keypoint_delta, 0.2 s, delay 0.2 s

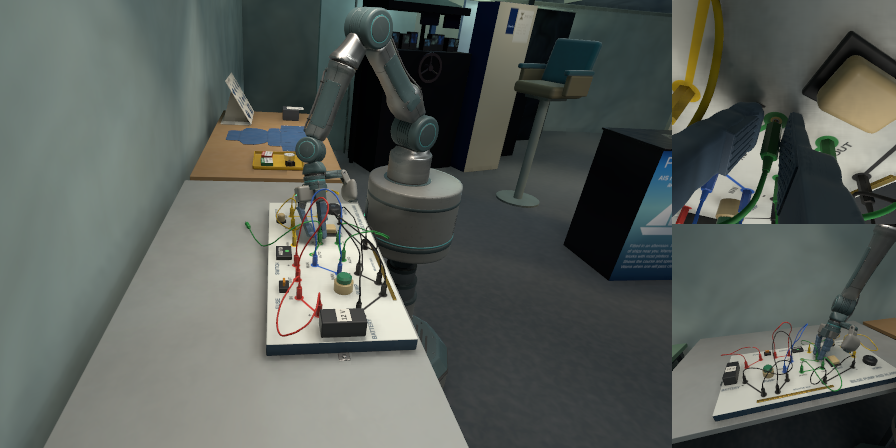R -4 574 1101, 18 91 -37, 93 -3 36, 18. Base. Camera 629, 3 44 90, 100 -7 0

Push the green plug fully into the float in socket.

R510475485495508518486509514 B500500500
